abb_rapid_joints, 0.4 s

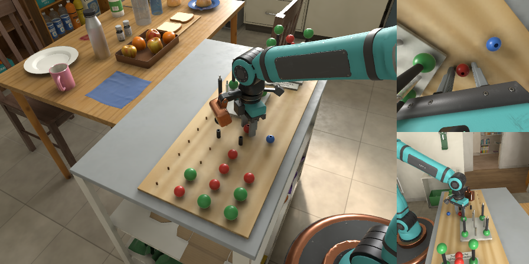R joints 19 -7 124 0 63 -69, 519 -160 27, 0 0 -100, -76 65 0, 40. Camera 288 502 689, 39 -61 -69, -88 -47 -7
MoveAbsJ [19.2,-7.0,123.5,-0.1,63.3,-68.8], vmax, fine, tool0;
g_MoveTo 40.0;

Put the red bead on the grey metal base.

MoveAbsJ [19.2,-7.0,123.5,-0.1,63.4,-69.2], vmax, fine, tool0;
g_MoveTo 18.0;
